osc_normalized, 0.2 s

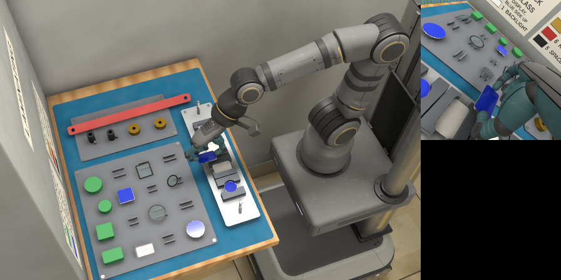R 398 3 868, 0 13 -99, 100 -1 0, 25, tips 13 14 91, 13 65 91, 5 38 54. Base. Camera 614 655 1980, -18 -52 -83, -94 33 0

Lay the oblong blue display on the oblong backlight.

[-0.090, 0.065, -0.032, -0.101, -0.007, 0.008, 0.77, 0.000, 0.000, 0.000, 0.000, 0.000, 0.000, 0.000, 0.000, 0.000, 0.000, 0.000, 0.000]
